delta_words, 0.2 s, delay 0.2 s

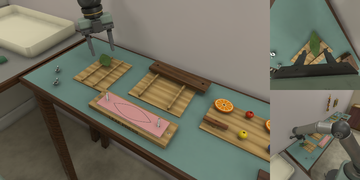R -105 395 662, 19 97 -12, 94 -14 31, 61. Camera 455, 2 66 75, 100 -3 0

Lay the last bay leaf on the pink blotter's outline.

R right 5 down 23 near 3 cw 1 close 5
